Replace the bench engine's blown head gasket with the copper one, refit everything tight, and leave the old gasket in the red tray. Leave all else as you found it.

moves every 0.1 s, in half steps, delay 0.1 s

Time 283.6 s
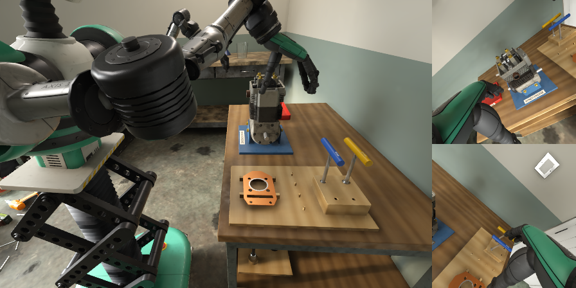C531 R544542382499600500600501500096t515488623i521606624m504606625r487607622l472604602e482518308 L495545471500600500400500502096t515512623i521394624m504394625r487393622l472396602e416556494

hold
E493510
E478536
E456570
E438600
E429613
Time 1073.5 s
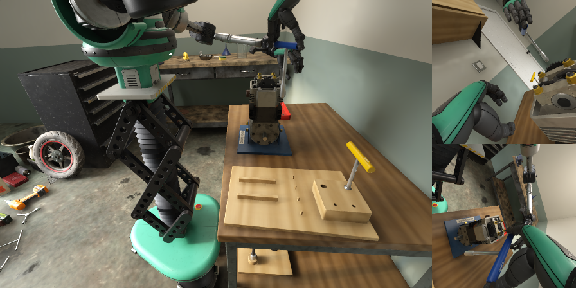C531 R547516413537592515456503590096t521488621i523617619m504617625r485630611l466616593e486486329 L577551465525580446470560574042t515482624i521425625m504424625r491459557l479459552e487514549

R461470597500454500500
R475482596500452500500
R488498577502460502500e549498564
R494510551502474502500
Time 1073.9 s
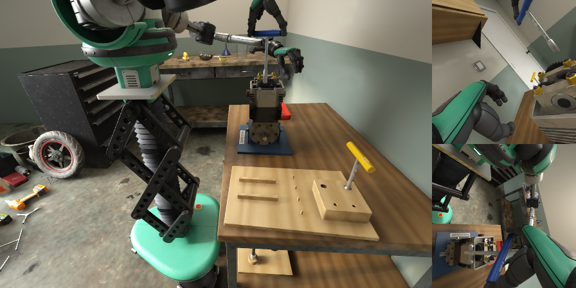C531 R540511433530592526430502572096t521488621i523617619m504617625r485630611l466616593e498485342 L577551465525580446470560574042t515482624i521425625m504424625r491459557l479459552e487514549

R498512522500488500500
hold
hold
R500496498502500500500
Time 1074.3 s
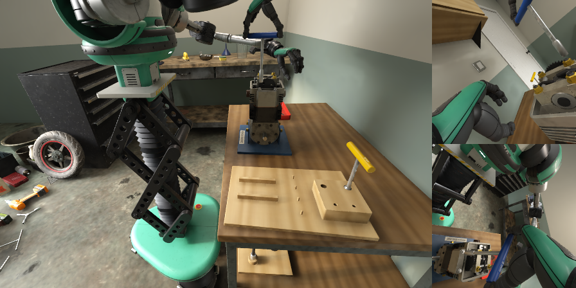C531 R539513437527592528425502566096t521488621i523617619m504617625r485630611l466616593e499485345 L577551465525580446470560574042t515482624i521425625m504424625r491459557l479459552e487514549

hold
hold
R500506502502500500500
R500514502504500502500
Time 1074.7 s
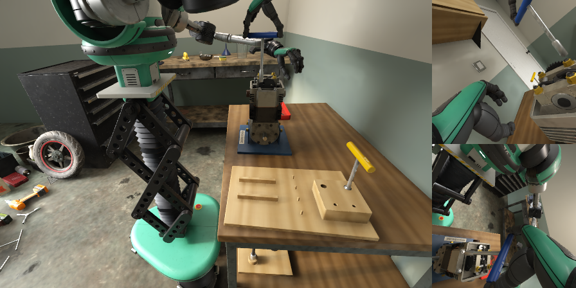C531 R539513437527592529424502566096t521488621i523617619m504617625r485630611l466616593e499486345 L577551465525580446470560574042t515482624i521425625m504424625r491459557l479459552e487514549

R500520502
R500518500504500502500
hold
R500502500
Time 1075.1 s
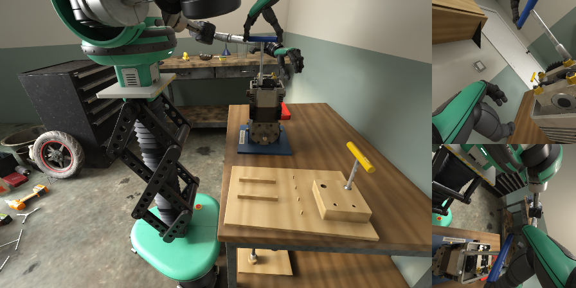C531 R540516438526591531424499566096t521488621i523617619m504617625r485630611l466616593e499488344 L577551465525580446470560574042t515482624i521425625m504424625r491459557l479459552e487514549

hold
hold
hold
R498502500500498502500
R498504500
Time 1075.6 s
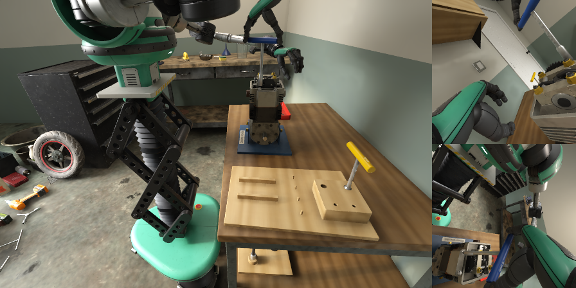C531 R540516438526591532424499566096t521488621i523617619m504617625r485630611l466616593e499489344 L577551465525580446470560574042t515482624i521425625m504424625r491459557l479459552e487514549

R498506500
R500506500498500500500
hold
R500502500
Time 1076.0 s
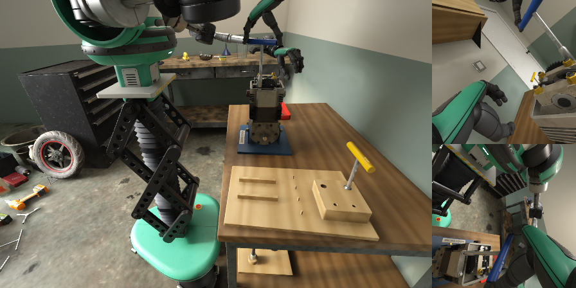C531 R539518438525592531424499565096t521488621i523617619m504617625r485630611l466616593e499489345 L577551465525580446470560574042t515482624i521425625m504424625r491459557l479459552e487514549

hold
R498500498
hold
hold
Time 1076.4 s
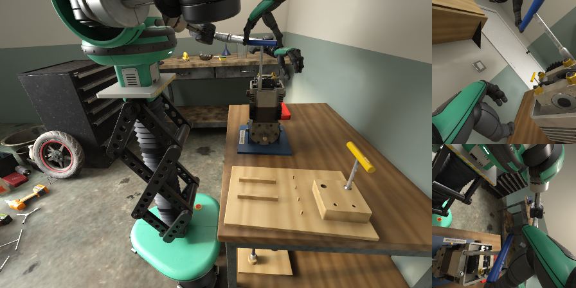C531 R539518438525592531424499565096t521488621i523617619m504617625r485630611l466616593e499489345 L577551465525580446470560574042t515482624i521425625m504424625r491459557l479459552e487514549

hold
hold
hold
R500498502
hold
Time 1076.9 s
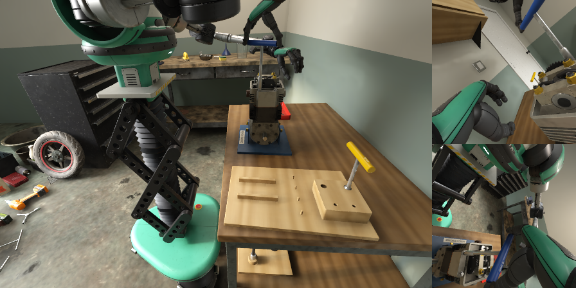C531 R539518438525592531424499565096t521488621i523617619m504617625r485630611l466616593e499489344 L577551465525580446470560574042t515482624i521425625m504424625r491459557l479459552e487514549

hold
hold
hold
R498498498
